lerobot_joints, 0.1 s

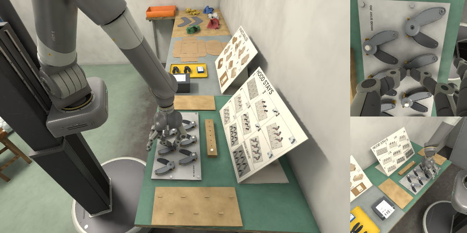R joints 53 29 33 137 -64 29 -140, 398 -172 854, 2 -11 -99, -95 32 -5, 6, tips 0 -17 175, 30 100 173, 0 13 178, -30 100 173. Torso joints 771. Base. Camera 307 -674 1485, 16 71 -68, 96 -27 -6
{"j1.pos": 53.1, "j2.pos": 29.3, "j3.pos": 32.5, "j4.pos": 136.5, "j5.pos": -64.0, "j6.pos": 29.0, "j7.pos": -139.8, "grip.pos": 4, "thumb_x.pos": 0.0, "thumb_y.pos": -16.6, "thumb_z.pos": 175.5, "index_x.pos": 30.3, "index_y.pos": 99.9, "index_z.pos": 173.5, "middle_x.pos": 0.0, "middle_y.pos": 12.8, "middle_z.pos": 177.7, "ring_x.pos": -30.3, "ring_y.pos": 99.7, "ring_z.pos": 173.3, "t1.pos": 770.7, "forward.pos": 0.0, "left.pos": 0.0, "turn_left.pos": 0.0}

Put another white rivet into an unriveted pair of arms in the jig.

{"j1.pos": 53.1, "j2.pos": 29.3, "j3.pos": 32.5, "j4.pos": 136.5, "j5.pos": -64.0, "j6.pos": 29.1, "j7.pos": -139.8, "grip.pos": 3, "thumb_x.pos": 0.0, "thumb_y.pos": -17.6, "thumb_z.pos": 175.4, "index_x.pos": 30.3, "index_y.pos": 99.9, "index_z.pos": 173.4, "middle_x.pos": 0.0, "middle_y.pos": 11.9, "middle_z.pos": 177.7, "ring_x.pos": -30.3, "ring_y.pos": 99.7, "ring_z.pos": 173.3, "t1.pos": 770.7, "forward.pos": 0.0, "left.pos": 0.0, "turn_left.pos": 0.0}
